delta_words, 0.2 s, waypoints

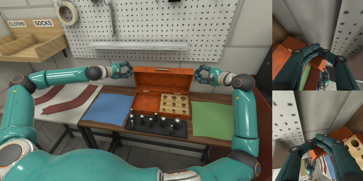R 299 401 646, -38 31 88, 12 95 -28, 0, tips 0 -6 144, 12 2 146, -12 4 146. L -60 401 732, 71 31 63, 23 -95 21, 0, tips 0 7 144, 12 -2 146, -12 -5 147. Base. Camera 596, -4 61 79, 100 7 0

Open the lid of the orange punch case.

R right 1 up 1 away 21 tipaway 1t500501500i500500500m500498500 L right 7 up 2 away 19 cw 1 tipright 1 open 1t500500500i500501500m500504499 B500500500
